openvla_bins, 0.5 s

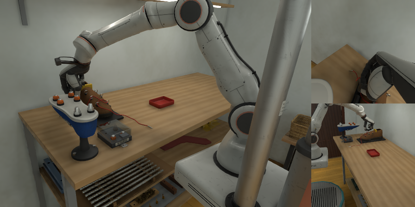R -378 -17 963, -4 93 37, -72 -29 63, 0, tips 25 56 155, 27 74 157, 9 63 92, -14 60 82, -31 58 74. Base. Camera 445, 4 -93 -37

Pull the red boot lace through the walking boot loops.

129 135 127 129 125 126 0 128 128 128 128 128 128 128 128 128 128 128 128 128 128 128 128 128 128
